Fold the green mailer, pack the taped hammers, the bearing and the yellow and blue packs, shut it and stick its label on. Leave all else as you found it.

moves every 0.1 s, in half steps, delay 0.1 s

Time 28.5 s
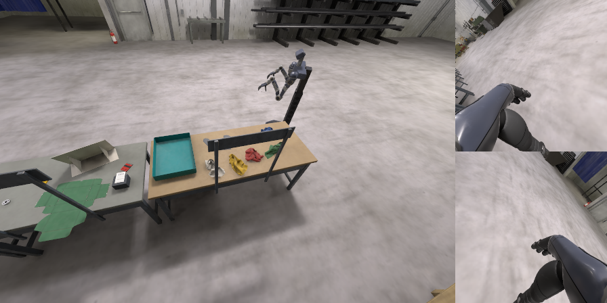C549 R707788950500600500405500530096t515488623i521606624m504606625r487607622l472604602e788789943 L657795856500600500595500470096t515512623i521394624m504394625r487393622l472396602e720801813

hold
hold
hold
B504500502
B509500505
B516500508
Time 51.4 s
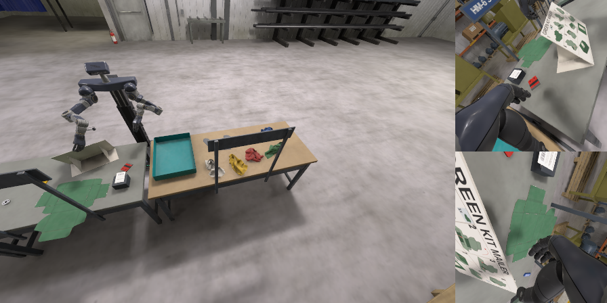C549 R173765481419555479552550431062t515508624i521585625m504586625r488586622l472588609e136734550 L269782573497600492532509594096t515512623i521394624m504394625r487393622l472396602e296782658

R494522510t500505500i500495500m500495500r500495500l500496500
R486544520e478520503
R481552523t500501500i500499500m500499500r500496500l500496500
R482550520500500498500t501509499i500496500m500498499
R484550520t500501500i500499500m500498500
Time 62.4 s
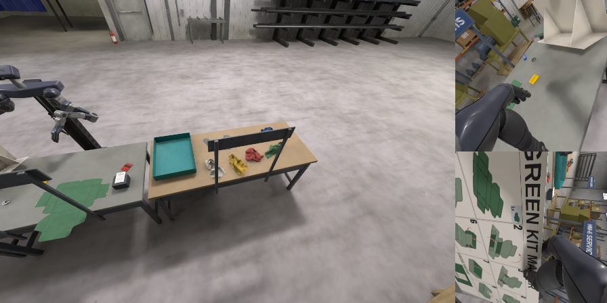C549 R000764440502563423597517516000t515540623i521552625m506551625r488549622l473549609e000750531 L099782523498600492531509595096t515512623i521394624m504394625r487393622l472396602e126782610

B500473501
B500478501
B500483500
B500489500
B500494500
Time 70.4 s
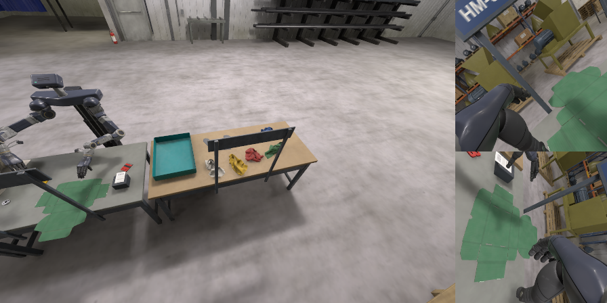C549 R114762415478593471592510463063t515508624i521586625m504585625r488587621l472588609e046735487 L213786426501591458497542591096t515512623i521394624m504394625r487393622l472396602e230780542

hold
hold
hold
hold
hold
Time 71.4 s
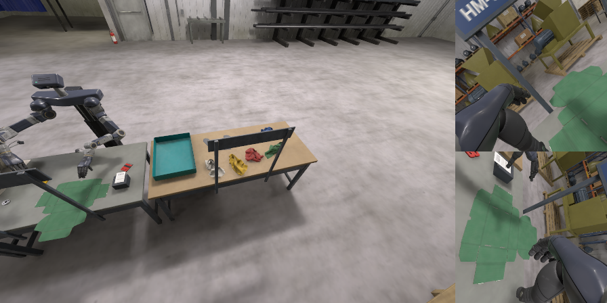C549 R115762414479593471592510463063t515508624i521586625m504585625r488587621l472588609e048735486 L215786425501591458498542591095t515512623i520394624m504411624r487404623l472400604e232780542

Lm502533457r503547448l507557463
Lm501511475r502518458l504531455
Lm500502493r501503482l501507468
Lm500501495l500500490
Lr500500496l501500495
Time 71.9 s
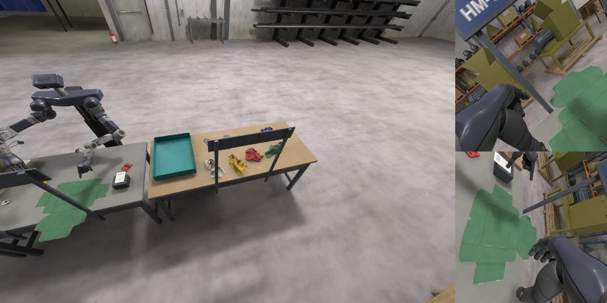C549 R116762414479593471592510463063t515508624i521586625m504585625r488587621l472588609e048735486 L215786425501591458498542591071t515512623i515396624m506456578r490460570l478461562e232780542

Rt500499500i500502501m500501500r500499500
Rt500493500i501508501m500505500r500487498l501495501 Ll500500498
Rt500486500i502511501m501512501r501466484l503476499
Rt500483499i502516499m502517500r502457459l507453480
Rt500487498i502510498m502515499r502471453l506458456
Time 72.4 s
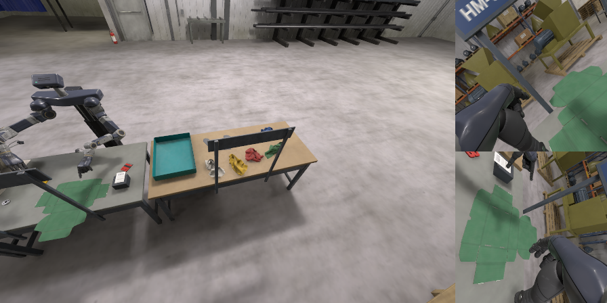C549 R115762414479593471592510463083t515497625i522596626m505594626r488560611l475571609e048735486 L215786425501591458498542591071t515512623i515396624m506456574r490460567l479461559e232780542

Ri501507498m501509499r502489468l503480454 Ll500499500
Rl500498473
Rr500500498l500501494
Rr500500496l500500498
hold
R498500502500502498500t500508501i500494501m500497500l500501498 L499498504t500497501i500503501
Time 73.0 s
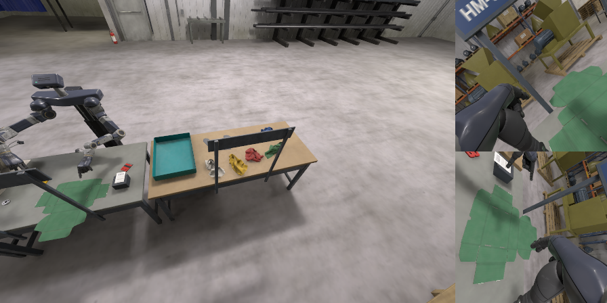C549 R115762414479593471592509463096t515488623i524606624m506606625r490540569l479538562e048735486 L215786425501591458498542591071t515512623i515396624m506456574r490460566l478461559e232780542

R498514498501514487500t500517501i500484501m500488500 L491498512t500489501i500512501
R496532493504530474500t500516501i500485501m500488500 L483500522t500489501i500512501
R493542489503538469500t500508500i500488500m500488500 L484500520t500488500i500511499
R493542489501538467500t500506500m500489500 Lt500489500i500503500
R494544491496538466500m500495500 Lt500494500i500504500
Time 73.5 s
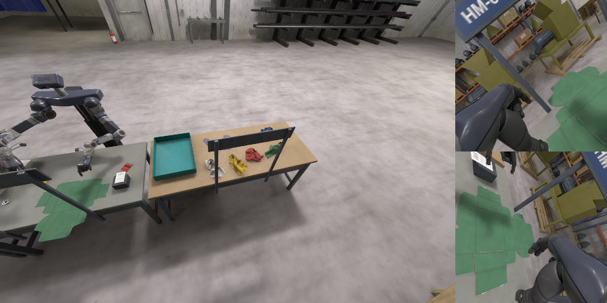C549 R115768413489596476584496446072t515504624i524589625m506593625r490540567l479539560e046743489 L212786429501590457498543590052t515500624i515410626m506456574r490460566l478461559e231782544

R496544493494540466500t500503500m500499500e485560532 Lt500497500i500503500
R496544493491538469500m500498500e489560533 Lt500488500i500515500m500500498r500500498l501500499
R496542493489538470500 Lt500496500i500503500m501500500r500500499l501500500
R497544495487538470500 Lt500501500i500498500m500500501
R499542496485536471500 Lm500500501r500500501
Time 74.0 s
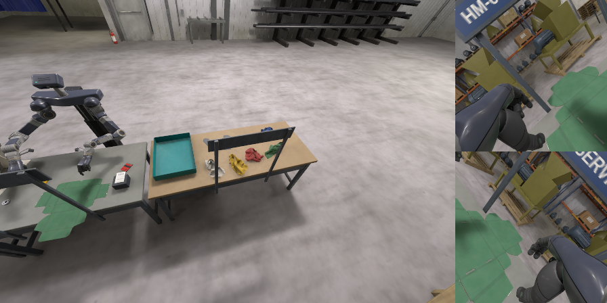C549 R114780409509595470554470421063t515508624i524586625m506586625r490540567l479539560e042761498 L212786429501591458498542591034t515487625i515421626m506456573r490460565l479461559e231782544

R500526498488524482500 Li500497500
hold
hold
R498500502500500500500
R498500502
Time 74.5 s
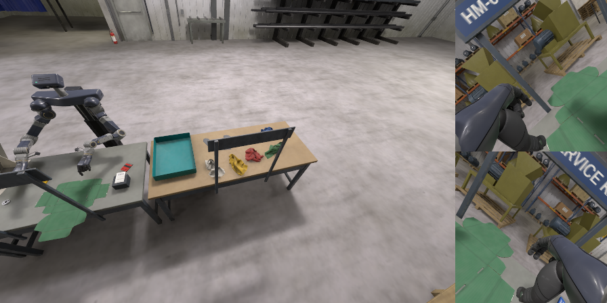C549 R115786408516590460534457416062t515508624i524586625m506586625r490540567l479539560e045773505 L212786429501591458498542591041t515492625i515415626m506456574r490460566l479461559e231782543

hold
R500504502e501502496 L500506502e500504498
R500518502e499514496 L500518502e500516498
R500532502e501530496 L500532502e500532498
R498542502e502542498 L498542502e500540498
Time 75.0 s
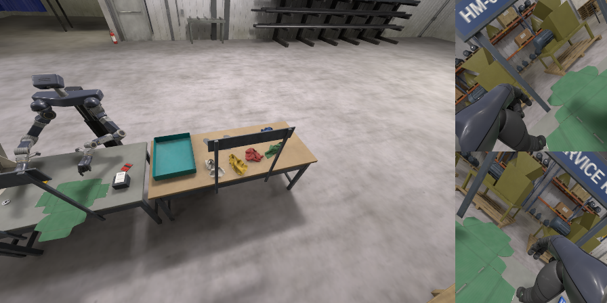C549 R115788408516591461534457416062t515508624i524586625m506586625r490540567l479539560e045774505 L212788429501591458498542591042t515492625i515415626m506456574r490460566l479461559e231784544

R498552502e504548501 L498552502e496546501
R498546502e504544499 L500546502e498544500
R500542502e502540498 L500542502e500540498
R500538502e502538498 L500538502e502538498
R500538502e502538498 L500538502e500538498
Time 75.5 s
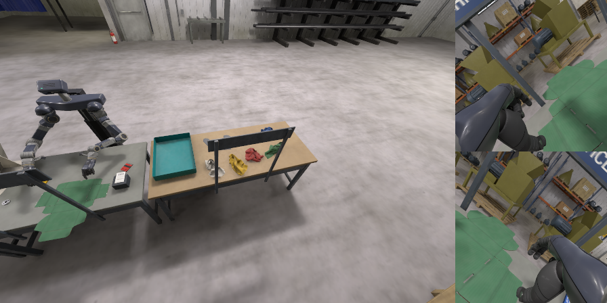C549 R114800408516591461534458416062t515508624i524586625m506586625r490540567l479539560e045787506 L212800428501591458498543590042t515492625i515415626m506456574r490460566l479461559e231796544

R500536502e502538498 L500536502e499538496
R500536502e502538498 L498536502e499538496
R498536502e502538498 L498538502e502538498
R498536502e502538498 L498538502e502538498
R500534502e501536496 L500534502e501536496
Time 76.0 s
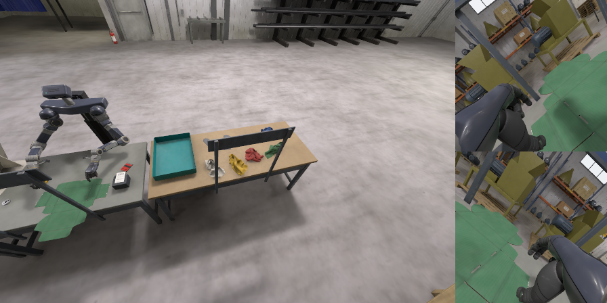C549 R115812408516591461534458416062t515508624i524586625m506586625r490540567l479539560e045798506 L212812429501591458498542591042t515492625i515415626m506456574r490460566l479461559e231807544

R500524502e498530492 L500522502e505532493
Re499516494 L500508502
hold
R501498504
hold
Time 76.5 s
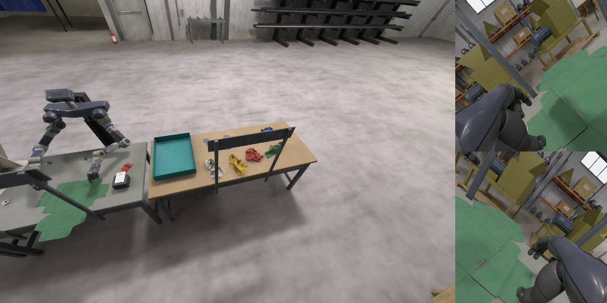C549 R114817408516591461534457416062t515508624i524586625m506586625r490540567l479539560e045804505 L212817428501591458498542591042t515492625i515415626m506456574r490460566l479461559e231813543

hold
R502524500496500499500 L500526500496498501500
R503548497493500497500 L502548500492498500500
R504556499493502495500 L504558499490500500500
R504554499491502496500 L506554499490500500500
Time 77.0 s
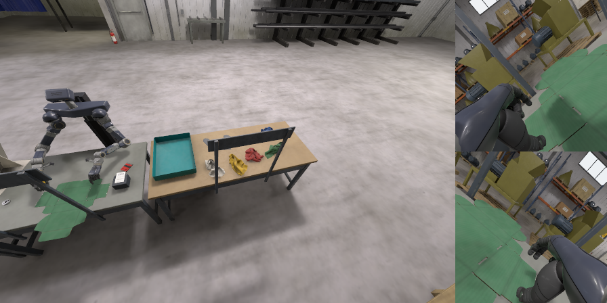C549 R115823408517589458533455417062t515508624i524586625m506586625r490540567l479539560e046808507 L212823428502589455497545589042t515492625i515415626m506456574r490460566l479461559e229817546

R504548501493500497500 L504546499494500499500
R505538503496500499500 L500536500
R505528503 L496528499498500500500
R507520503 L490522500
R513510505 L484512500
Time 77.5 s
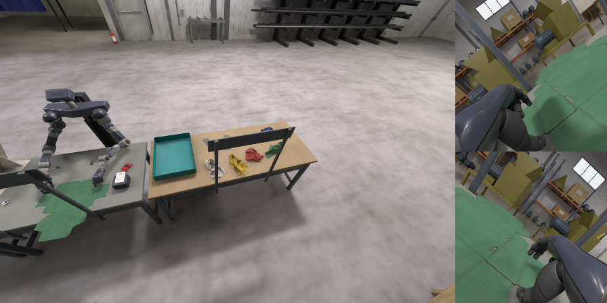C549 R116834407518587454532450419062t515508624i524586625m506586625r490540567l479539560e051815513 L213834427501587451497550587042t515492625i515415626m506456574r490460566l479461559e224822550

R522508505 L479510497
R517508502t502497501 L485508495
Lt503504500
Rt503495501 Lt504505500
hold
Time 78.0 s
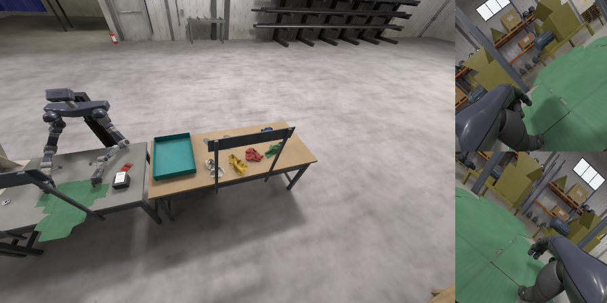C549 R119835408518587454532450419059t513511624i524586625m506586625r490540567l479539560e053816513 L210835427501587450497550587038t512489624i515415626m506456574r490460566l479461559e222822549

Rt504494500 Lt505506501 B499500500
Rt504493500 Lt506507501 B490500501
Rt505492500 B476500502
Lt506511500 B462501504
Rt506486500 Lt506514500 B455501504
Rt507486500 Lt506514500 B458501504
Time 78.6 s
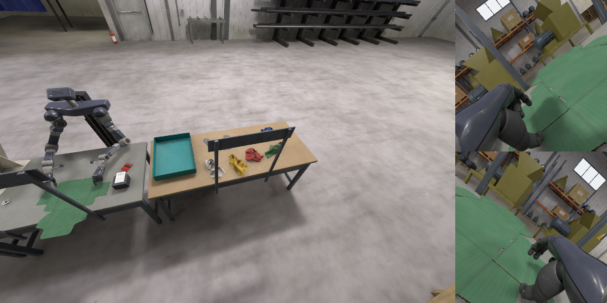C549 R119835416518587454533451419056t513515624i524586625m506586625r490540567l479539560e051816522 L209835435502587450497550587035t514486625i515415626m506456574r490460566l479461559e221822559

Rt507488500 Lt506512499 B470501503
B486500502
Rt507493500 Lt505507499 B493499501
B487497502
Rt508495500 Lt505505500 B476494503
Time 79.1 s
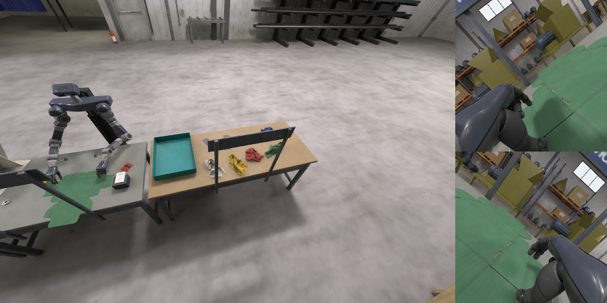C549 R118834431519587453534450420066t514505624i524586625m506586625r490540567l479539560e049816534 L208834451502587450496550586045t515495624i515415626m506456574r490460566l479461559e219822574

Rt508493499 Lt505507500 B464492505
Lt506511500 B455491506
Rt507487499 Lt506512500 B447489507
B442487508
Rt506489500 Lt507510500 B438487509
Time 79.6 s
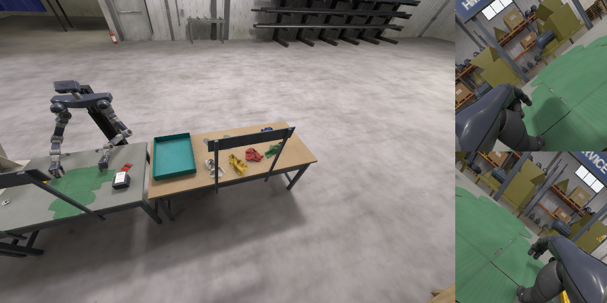C549 R112835450519587454535450421062t516509624i524586625m506586625r490540567l479539560e041816552 L202835472503587450494550586041t513491624i515415626m506456574r490460566l479461559e210822595

Lt508510500 B437487509
B437486508
Lt508510500 B439487508
B443488508
B449489507
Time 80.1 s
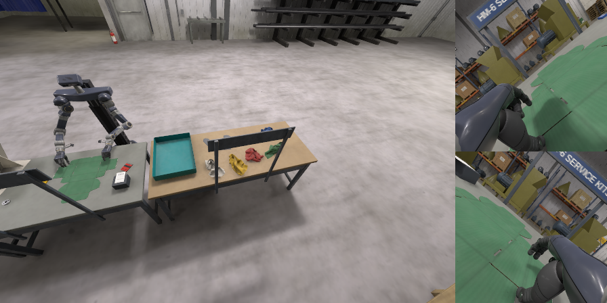C549 R102834481521587455538450422063t515508624i524586625m506586625r490540567l479539560e028816581 L191835506505587450491550586042t514492624i515415626m506456574r490460566l479461559e196822630

B457490506
Rt506491500 Lt508509500 B466493505
Lt508509499 B476495503
B487497502
Rt506491499 Lt508509499
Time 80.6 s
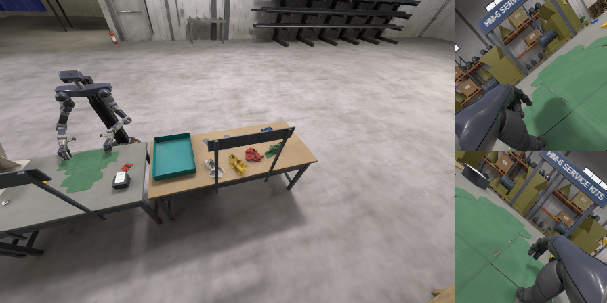C549 R095834501522587455539450423063t515508625i524586625m506586625r490540567l479539560e020816599 L184834528506587450490550586042t515492625i515415626m506456574r490460566l479461559e186822651

Rt507492499
hold
Rt507494500 Lt507506500
Rt507495500 Lt507505500
Rt507496500 Lt507504500
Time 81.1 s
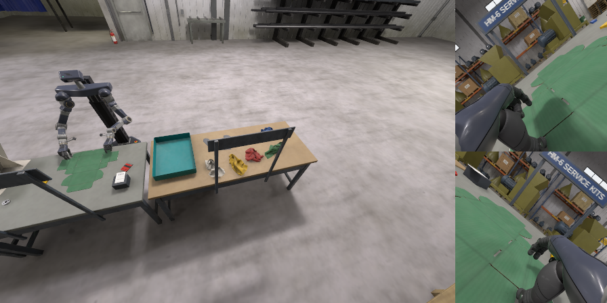C549 R095834502522587456540451423064t514507624i524586625m506586625r490540567l479539560e019816600 L184834529506587451489550586044t516494624i515415626m506456574r490460566l479461559e185822652

hold
Rt508496500 Lt506503500
Rt508497501
Lt506503500
R503510514t508498501 L494512508t506502500
R497512533500502498500 L490512527
R497510542t508495500 L487510534498502500500t506503500
R501506531 L489506523
Rt508490500 L492506508500500502500t506507500
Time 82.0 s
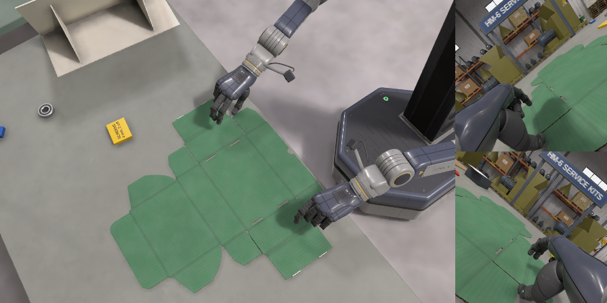C562 R476791432463587466438450440058t515513625i524586625m506586625r490540567l479539560e548775533 L528791355454587479579550535038t515488624i515415626m506456574r490460566l479461559e646780391

Lt506507500
Rt509491499 Lt506508500
R504506500t509490499 L502504502t506508500
R500500506 L506498496
R499478510 L509478493t505508500
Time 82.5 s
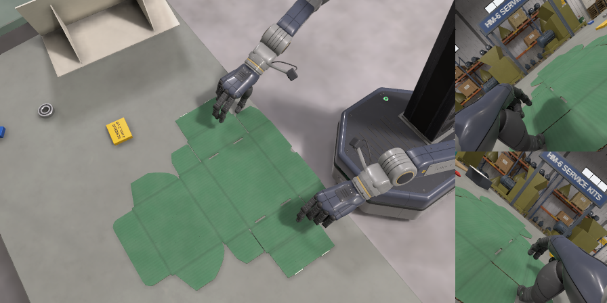C562 R477790433463587466438450440060t516510624i524586625m506586625r490540567l479539560e549775533 L529791355455587480579550535039t515489624i515415626m506456574r490460566l479461559e647780391

R500444506t505493500 L506442496
R490412497498498498500t501498500 L489414489500502500500t501502500
R471398482502490498500t494505501e418422496 L460406477502510498500t496497501
R448398468504486496500t492506501e403394484 L435410461502516496500t495495501
R431404457504484496500t494506500 L421414452502518494500
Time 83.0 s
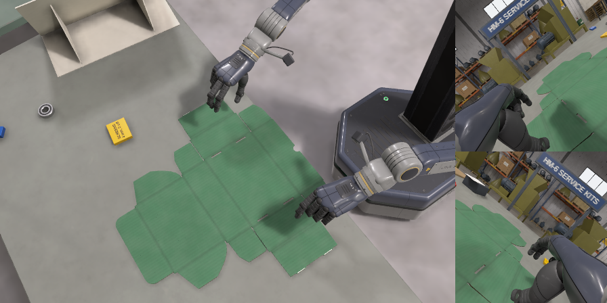C562 R474774432466587465439451437068t521502624i524586625m506586625r490540567l479539560e539766534 L526775352455587482581549533046t519496624i515415626m506456574r490460566l479461559e642772381

R424410450502482496500t497503500 L420414448502516494500
R422414448502482496500 L426410448500516496500
R425420452502484498500 L434412451500516498500
R433432457502488500500 L445424458500514498500
R441442461502490500500 L455436462500512498500
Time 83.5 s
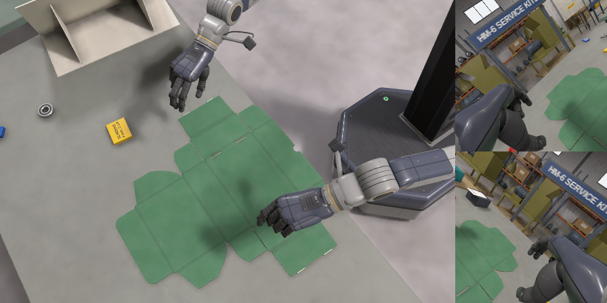C562 R455752420475590464447456427063t515508624i524586625m506586625r490540567l479539560e520737519 L506754339457590490587544521042t515492625i515415626m506456574r490460566l479461559e620743367

R458460473502492500500 L468454473500508498500
R483482489 L487478489
hold
hold
R504502504500500500500
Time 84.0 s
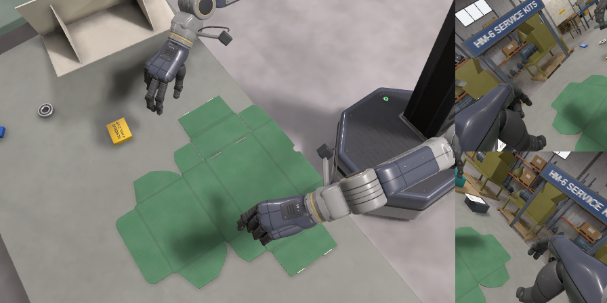C562 R444741412478591464452458423063t515508624i524586625m506586625r490540567l479539560e519726505 L497741332459591494590542515042t515492625i515415626m506456574r490460566l479461559e609729369

R502502502
hold
hold
R504500502 L504502502
R504510502e500508496 L504510502e498508500
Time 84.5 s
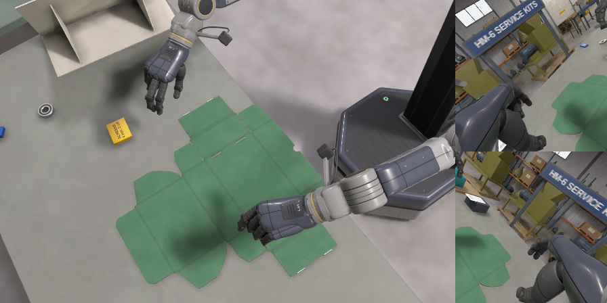C562 R444741412478591464452458423063t515508624i524586625m506586625r490540567l479539560e519727505 L497742332458591494590542515042t515492625i515415626m506456574r490460566l479461559e609729369

R504524502e500522496 L504524502e498522500
R502536502e500536494 L502536502e496534502
R502546500e502546494 L502546502e496544504
R502554500e502550494 L502552502e496548504
R504550502e502548494 L502550502e496546504
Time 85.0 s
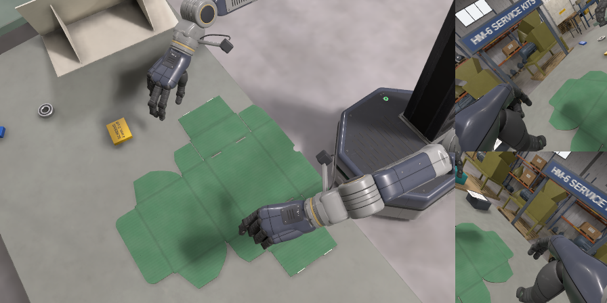C562 R444750412478591464452458423063t515508624i524586625m506586625r490540567l479539560e519734506 L497750332458591494590542515042t515492625i515415626m506456574r490460566l479461559e609737369

R504542502e500542494 L504542502e496542504
R504536502e500540494 L504536502e496540504
R504540502e500542494 L504540502e496540504
R502540502e500540494 L502540502e496538504
R502540502e500540494 L502540502e496538504
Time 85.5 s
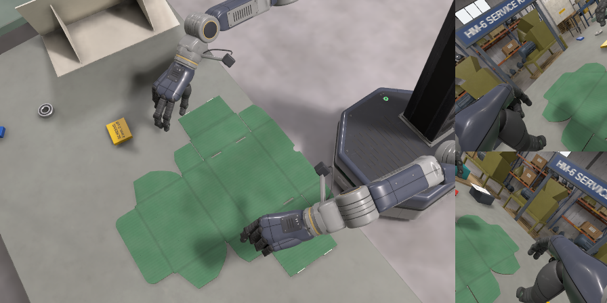C562 R444761412478591464452458423063t515508624i524586625m506586625r490540567l479539560e519747506 L497762332458591494589542515042t515492625i515415626m506456574r490460566l479461559e610750369

R504538500e500540494 L502538502e496538504
R504538500e500540494 L502538502e496540504
R502536502e500540494 L504538502e496540504
R502530502e501536492 L504530502e494534502
R504518500e501524492 L502518500e494522502
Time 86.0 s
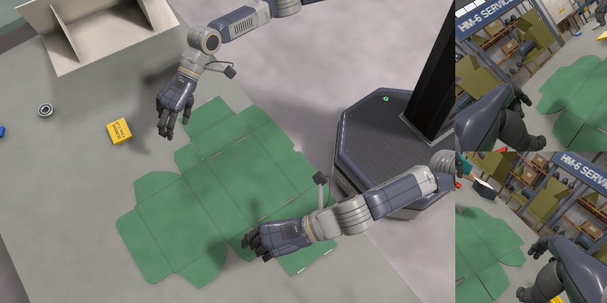C562 R444774412478591464452458423063t515508624i524586625m506586625r490540567l479539560e519758506 L497774332458591494589542515042t515492625i515415626m506456574r490460566l479461559e609761369

R504506500
hold
hold
hold
R502500502
